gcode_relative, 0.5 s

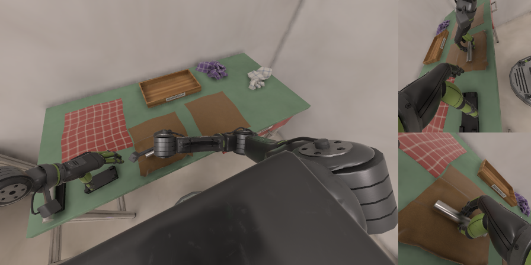R 398 5 866, 0 0 -100, 100 2 0, 21, tips 15 28 124, 24 64 125, 7 65 125, -10 43 56, -22 42 50. L 345 221 937, 0 0 -100, -51 86 0, 96, tips 15 13 123, 21 -106 124, 4 -106 125, -13 -107 121, -28 -104 102. Base. Head -25 58. Camera 85 -27 1428, 48 -23 -85, -42 -91 0

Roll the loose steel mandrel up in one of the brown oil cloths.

T1 G91 G1 X-0.4 Y0.0 Z-3.0 A0.0 B0.0 C-0.5 S6.3
T1 M100 (thumb) -0.6 -3.7 2.1
T1 M100 (index) 0.3 1.7 1.1
T1 M100 (middle) 0.0 2.2 1.4
T1 M100 (ring) 0.1 -0.6 1.0
